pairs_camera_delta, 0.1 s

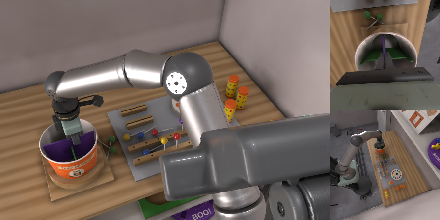R -271 89 999, -2 67 74, 40 69 -61, 3. Camera 944, 3 -67 -74

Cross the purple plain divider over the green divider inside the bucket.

position x=-1 y=+12 z=+12 rotation rx=+0.1 ry=+0.0 rz=+0.0 grip=-3
